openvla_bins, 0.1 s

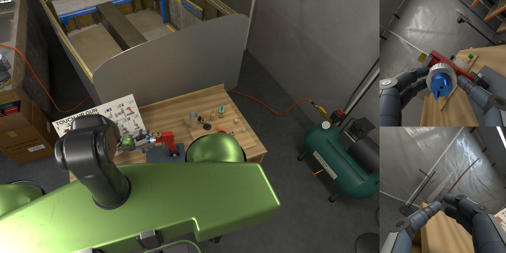R -405 391 1108, -99 -2 -14, 3 -99 -10, 4, tips 0 -11 146, 12 10 147, -12 9 146. L -200 72 1234, 99 -11 8, 7 92 39, 44, tips 0 31 145, 12 -30 147, -12 -30 147. Base. Camera 2066, -1 -61 -79

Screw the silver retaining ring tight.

128 128 128 128 128 128 7 128 128 128 128 128 128 128 128 128 128 128 128 141 127 129 85 128 128 128 128 128 128 128 128 128 128 128 128
